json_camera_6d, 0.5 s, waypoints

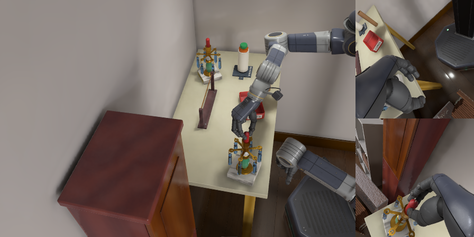R 252 58 1237, 20 84 50, -93 32 -16, 11, tips 14 33 124, 24 58 126, 6 60 125, -10 43 56, -22 42 51. L 401 207 1220, 3 81 59, -34 56 -75, 40, tips 15 -19 124, 23 -74 125, 6 -74 125, -10 -40 66, -21 -39 60. Base. Camera 1215, -11 -67 -73
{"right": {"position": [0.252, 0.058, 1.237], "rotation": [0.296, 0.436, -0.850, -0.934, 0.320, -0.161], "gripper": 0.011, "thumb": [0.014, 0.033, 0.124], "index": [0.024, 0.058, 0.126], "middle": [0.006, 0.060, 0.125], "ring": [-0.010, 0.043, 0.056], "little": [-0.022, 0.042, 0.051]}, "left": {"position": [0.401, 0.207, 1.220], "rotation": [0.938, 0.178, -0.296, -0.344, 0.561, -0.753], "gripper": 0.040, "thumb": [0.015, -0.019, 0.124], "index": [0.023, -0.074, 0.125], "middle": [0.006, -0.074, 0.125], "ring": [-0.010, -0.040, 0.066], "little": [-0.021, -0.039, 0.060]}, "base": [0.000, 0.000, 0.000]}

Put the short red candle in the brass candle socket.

{"right": {"position": [0.254, 0.067, 1.247], "rotation": [0.296, 0.436, -0.850, -0.934, 0.320, -0.161], "gripper": 0.000, "thumb": [0.017, 0.056, 0.115], "index": [0.022, 0.047, 0.121], "middle": [0.005, 0.050, 0.121], "ring": [-0.010, 0.044, 0.056], "little": [-0.021, 0.042, 0.051]}, "left": {"position": [0.401, 0.207, 1.219], "rotation": [0.938, 0.178, -0.296, -0.344, 0.560, -0.753], "gripper": 0.041, "thumb": [0.015, -0.018, 0.124], "index": [0.023, -0.075, 0.125], "middle": [0.006, -0.074, 0.125], "ring": [-0.010, -0.040, 0.066], "little": [-0.021, -0.039, 0.060]}, "base": [0.000, 0.000, 0.000]}
